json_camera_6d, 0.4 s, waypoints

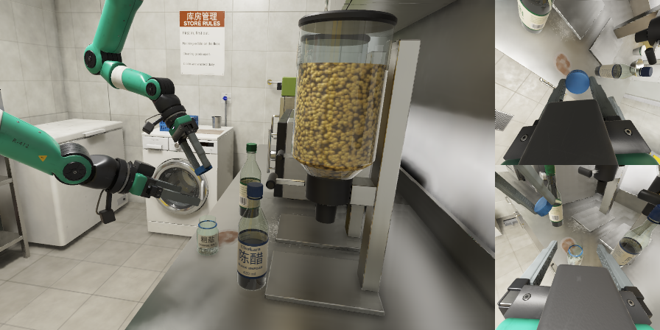R -145 69 716, 69 29 66, 62 23 -75, 80. L -122 5 835, 48 87 -6, 48 -32 -82, 46. Base. Camera 431, 3 -96 -27
{"right": {"position": [-0.145, 0.069, 0.716], "rotation": [0.373, -0.928, 0.021, 0.615, 0.230, -0.754], "gripper": 0.080}, "left": {"position": [-0.122, 0.005, 0.835], "rotation": [0.734, -0.365, 0.573, 0.476, -0.324, -0.817], "gripper": 0.046}, "base": [0.000, 0.000, 0.000]}

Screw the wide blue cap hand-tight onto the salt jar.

{"right": {"position": [-0.146, 0.109, 0.727], "rotation": [0.372, -0.928, 0.020, 0.615, 0.230, -0.754], "gripper": 0.080}, "left": {"position": [-0.123, 0.044, 0.847], "rotation": [0.734, -0.365, 0.573, 0.476, -0.325, -0.817], "gripper": 0.036}, "base": [0.000, 0.000, 0.000]}
